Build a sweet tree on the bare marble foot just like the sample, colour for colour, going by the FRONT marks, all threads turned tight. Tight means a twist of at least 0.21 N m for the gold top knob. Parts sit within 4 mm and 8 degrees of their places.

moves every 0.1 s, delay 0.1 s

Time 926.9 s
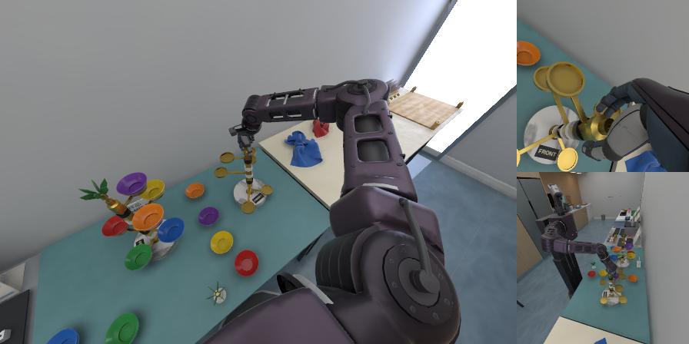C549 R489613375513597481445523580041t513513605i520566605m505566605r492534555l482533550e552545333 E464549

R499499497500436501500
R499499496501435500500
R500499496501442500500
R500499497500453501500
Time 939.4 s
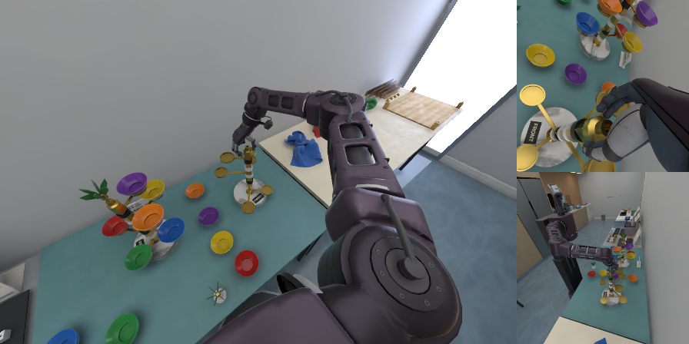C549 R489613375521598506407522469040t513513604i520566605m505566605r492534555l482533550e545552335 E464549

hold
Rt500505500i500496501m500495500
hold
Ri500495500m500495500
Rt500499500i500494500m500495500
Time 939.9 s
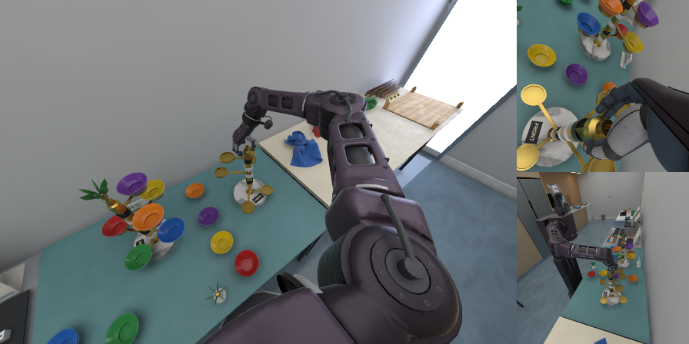C549 R489613375521598506407522470034t513516604i520563606m505562605r492534555l482533550e545552335 E464549

Rt500503500i500498500m500499500
Rt500508499i500498499m500498499r500500498l500500499
Rt500510498i500498499m500497498l500500498
Rt500507499i500499500m500498499r500500497
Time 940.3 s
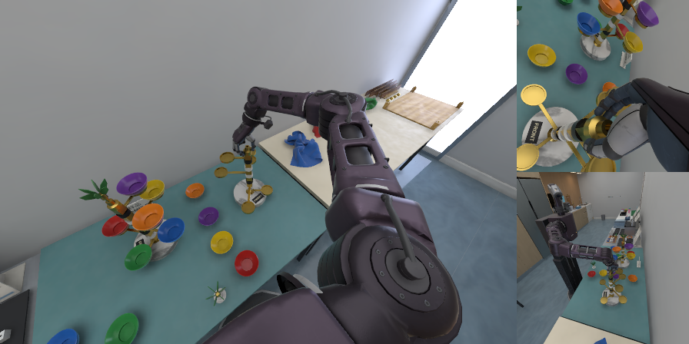C549 R489613375521598506407522470030t513517605i520559605m505559605r492534555l482533550e545552335 E464549

R499499499501501500500t500507499i500499500m500498499l501500498
R498499499501511500500m500497499r500500498l501500498
R498499499500524500500t501508498r500500498e510494497
R499500500500541500500t501510498i499498499m500497499r500500498l500500498
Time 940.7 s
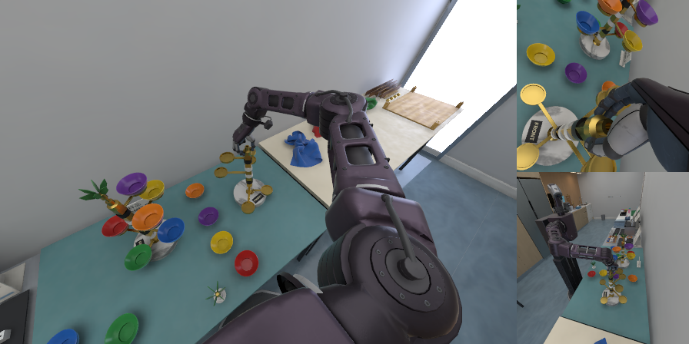C549 R489613375521598506406522473028t513518604i520558605m505558605r492534552l483533547e545552335 E464549

R499499501500554500500t502511498m500497499r500500498l500500498
R499499500500562500500t502511498i499497499m500496499r500500498e515482495
R499499500500564500500t502513498i500495500m500494499r500501498l500500498
R499499500500564500500
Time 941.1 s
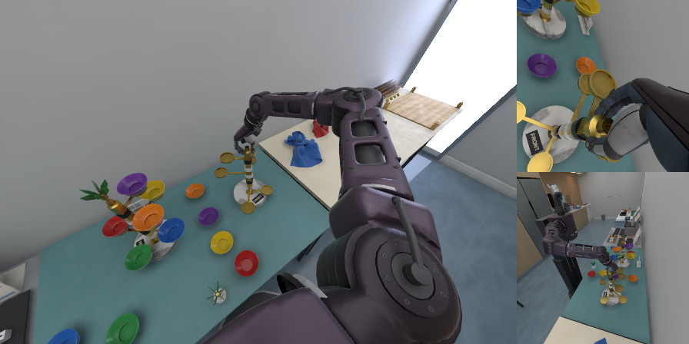C549 R489613375521597492408523533026t512519604i519557604m505558604r492534550l482533545e551548333 E464549

R500499500500564500500t503512497i500495499m499493498r500501499l500501499e498494500
R501500500500564500500m499493498r500501499
R501500500501562500500
R501499500501553499500t505512497l500501499
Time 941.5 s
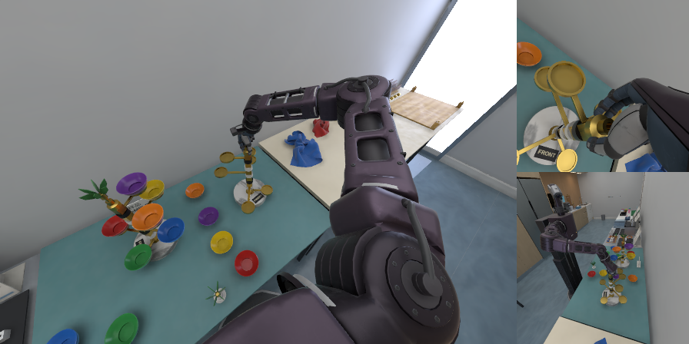C549 R489613376508597479460523589025t511520604i520557605m505558605r492535548l482534543e551543333 E464549

R501499499500541499500
R500499499500524499500
hold
hold
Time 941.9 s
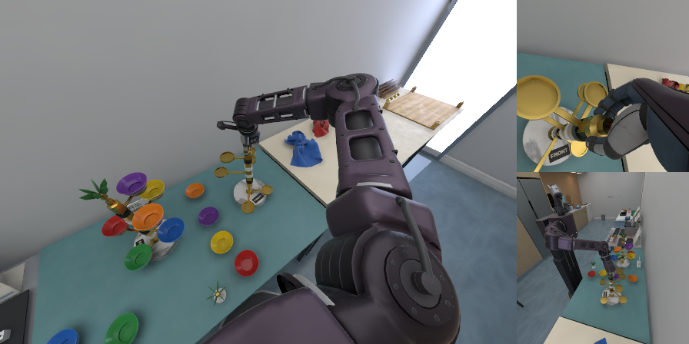C549 R489613376496598478513522597025t512520604i520557605m505558605r492535547l482535543e546543334 E464549

hold
Rt503509498i499496499m500495499r500501499
Rt501503500i500499500m500498500r500501500
Rt500499500i500501500m500501500r500499500
Rt500497500i500503500m500503500r500499500
Rt500495500i500505500m500505500
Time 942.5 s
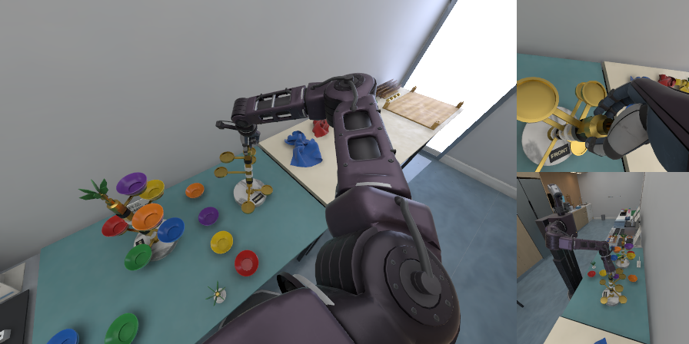C549 R489613376497598479515522596027t512518604i520557605m505559605r492536547l482535542e545543334 E464549

Rt501495500i500507500m500506500r500499503l501498502
Rl500498505
Rr500499506l500499503
Rl500500502
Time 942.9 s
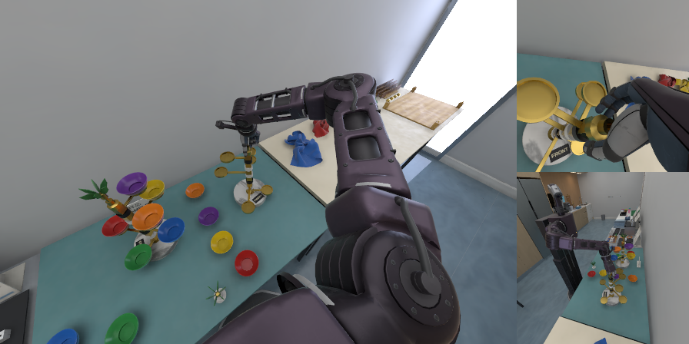C549 R489613376497598478515522596040t512513604i520565605m505565605r492534550l482533546e545543334 E464549

Rl500500503
R500499498500499500500r500500502
R500499498500489500500
R499499498500477500500l501500501e509498498
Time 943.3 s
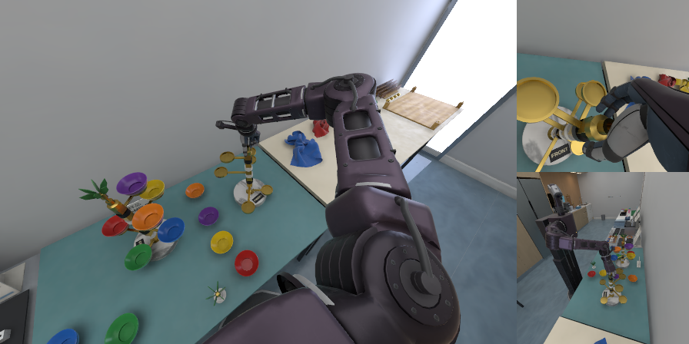C549 R489613376497598478515522596040t513513604i520565605m505566605r492534554l482533549e545543334 E464549

R498500498500460500500r499500501
R498499498500447500500l500500501
R498500497500440500500
R498499498500438501500
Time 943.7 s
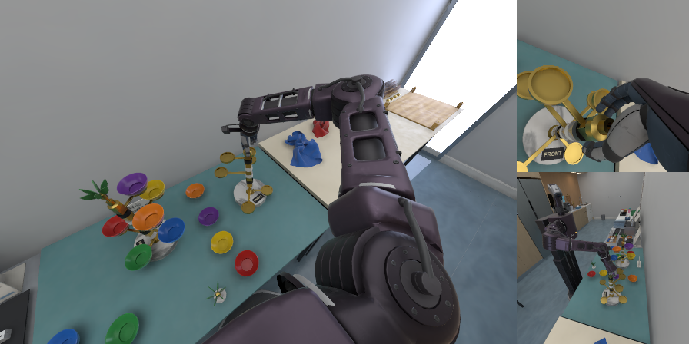C549 R489613376507597478473523593040t513513604i520565605m505566605r491534555l482533550e550544333 E464549

R498499497500437501500
R499499497500439500500
R499499497500449500500e494510502
R499500497500461500500
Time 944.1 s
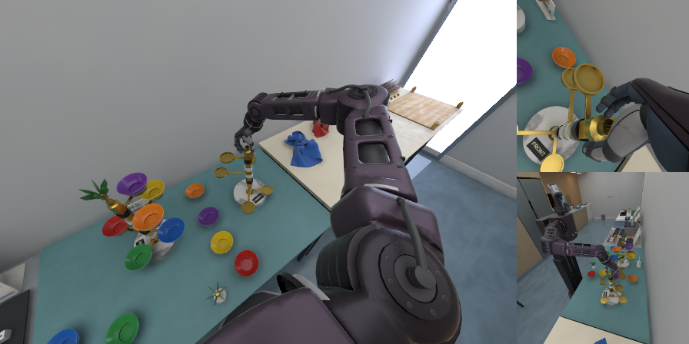C549 R489613375520597489414523546041t513513604i520565605m505566605r491534555l482533550e552548333 E464549

R499499498500477501500
R500499498
hold
hold
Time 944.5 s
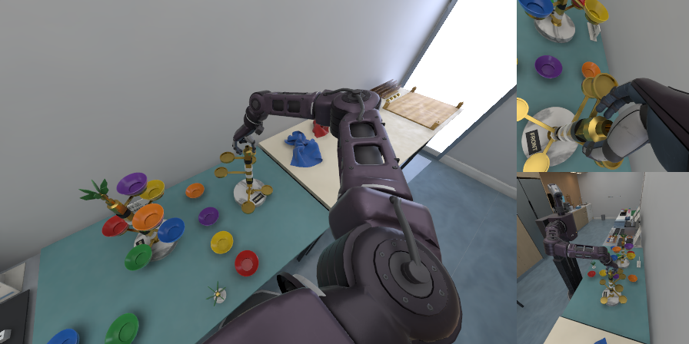C549 R489613375522598496403522513040t513513604i520565605m505566605r491534555l482533550e550550333 E464549

hold
Rt500505500i500495500m501495500
hold
Rt500505500m500495500
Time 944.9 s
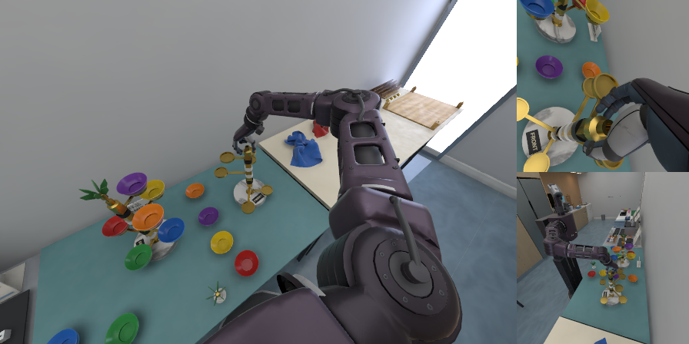C549 R489613375522598496403522513036t513515604i520563605m505563605r491534555l482533550e551550334 E464549

Rt500504500i500496500m500495500
Rt500502500i499500500m500499500
Rt500506499i499499500m500499499r500500499l501500499
Rt501511498i499497500m500497499r500500497l501500498
Rt501512497i500496499m500496498
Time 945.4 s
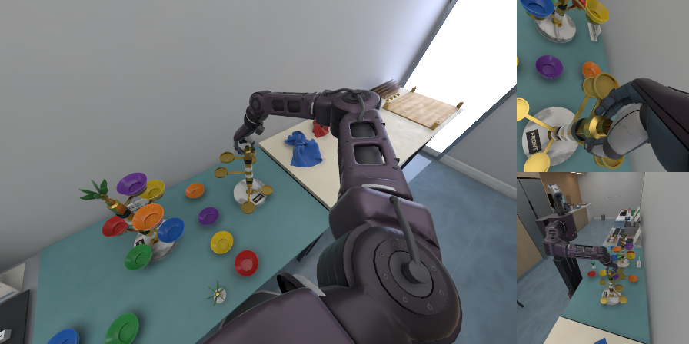C549 R489613375522598496403522513030t513517604i520560605m505559605r491534555l482533550e550550334 E464549

Rt501513497i500494499m500494499l501500498
Rr500500498l501500498
R498499499500505499500r500500498
R499499499500515499500t500513497m499494498r500500498l500500498
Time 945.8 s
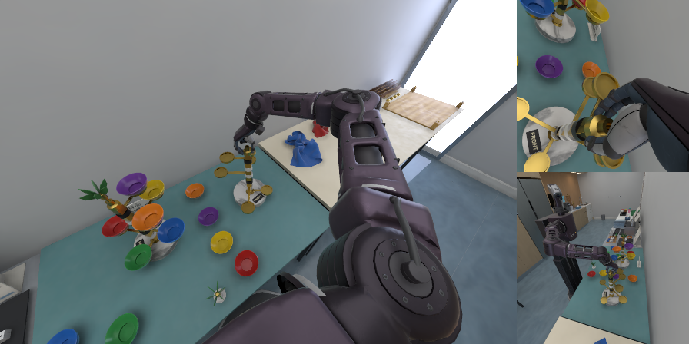C549 R489613375521598496403522513025t513519604i520556605m506558605r491533552l483533547e550550333 E464549

R499499500500529499500r500500498l500500498e505490498
R499499501501544500500t501513497i499497499r500500498
R500499501501554500500
R501499501500558500500t503513497m500493498r500501498l500501499
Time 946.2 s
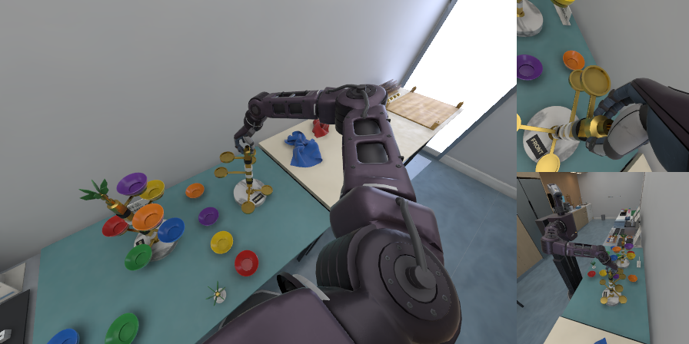C549 R489613375519597488416523550026t512519604i520556605m505559605r492533550l482533545e552547333 E464549

R501500501500559500500
R501499501500559500500e486490503
R501499500500554500500
R501499500500543500500r500501499l500501499
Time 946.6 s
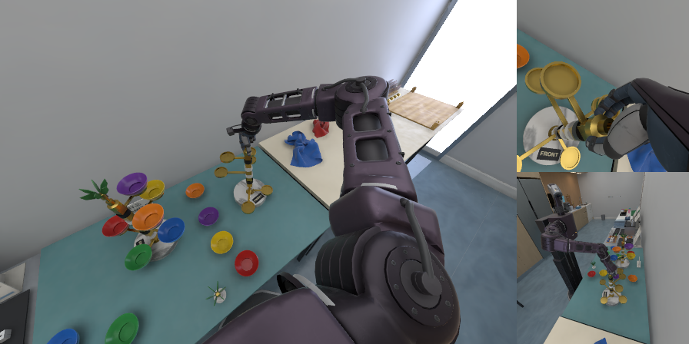C549 R489613376506597478473522594026t512520604i520557605m505559605r492534548l482534544e551543333 E464549

R500499499500529500500
R500499499
hold
hold
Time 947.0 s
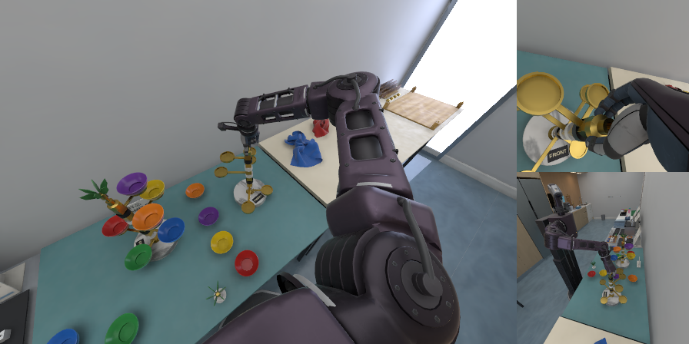C549 R489613376498598478505522597026t512520604i520557605m505559605r492535547l482535543e547542334 E464549

Rt502509498m500495498r500501500
Rt501503500i500499500m500498500
Rt500499500i500501500m500501500r500499500
Rt500497500i500503500m500503500r500499500
Rt500495500i500505500m500505500
Rt501495500i500506500m500505500r500499503l501498502
Rl501498503
Ri500503500r500501504l500499504
